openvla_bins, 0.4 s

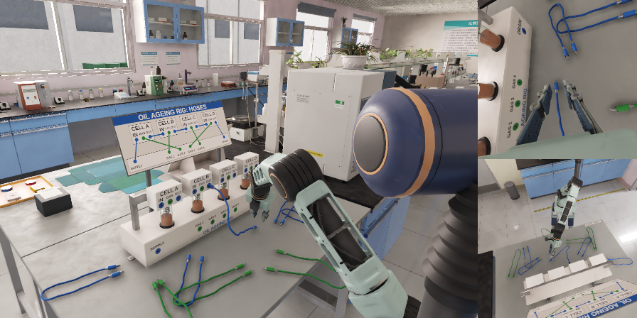R 83 228 1223, 4 60 80, 86 39 -33, 30. Base. Camera 727, 2 -94 -34

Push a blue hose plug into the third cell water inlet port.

121 144 142 119 133 132 56 128 128 128
